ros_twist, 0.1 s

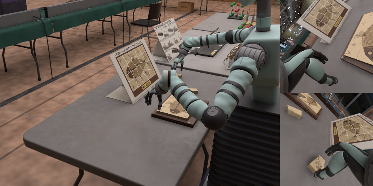R 562 -317 50, 0 0 -100, 38 93 0, 61, tips 13 2 105, 18 76 106, 4 76 106. L 451 302 102, 0 -1 -100, -94 34 0, 55, tips 12 -5 104, 18 -73 106, 3 -73 105. Base. Camera -55 1443 771, 41 -80 -44, -88 -47 2

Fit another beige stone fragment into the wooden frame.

right_twist: {linear: {x: 0.002, y: -0.005, z: -0.033}, angular: {x: 0.00, y: 0.00, z: 0.00}}
right_gripper: {position: 0.062}
right_thumb: {thumb_x: 0.000, thumb_y: 0.000, thumb_z: 0.000}
right_index: {index_x: 0.000, index_y: 0.000, index_z: 0.000}
right_middle: {middle_x: 0.000, middle_y: 0.000, middle_z: 0.000}
left_twist: {linear: {x: -0.003, y: -0.001, z: 0.002}, angular: {x: 0.00, y: 0.00, z: 0.00}}
left_gripper: {position: 0.055}
left_thumb: {thumb_x: 0.000, thumb_y: 0.000, thumb_z: 0.000}
left_index: {index_x: 0.000, index_y: 0.000, index_z: 0.000}
left_middle: {middle_x: 0.000, middle_y: 0.000, middle_z: 0.000}
cmd_vel: {linear: {x: 0.000, y: 0.000}, angular: {z: 0.00}}
